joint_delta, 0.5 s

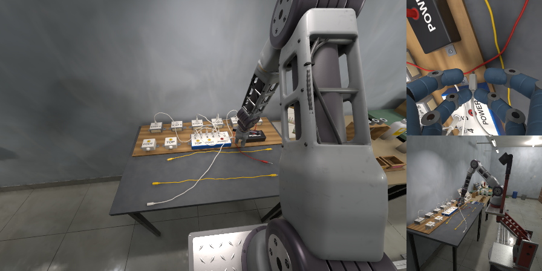R joints 8 44 118 -119 5 -50, 777 -95 95, 33 -13 -93, -88 32 -36, 22, tips 18 -19 131, 18 19 130, -18 6 144, -18 -11 145. Torso joints 517. Base. Head -6 45. Camera 231 182 692, 71 -7 -70, -10 -100 0

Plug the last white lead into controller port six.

R545534333370213625500t500500500i500500500m500486493r500515493 B500500500 E500500
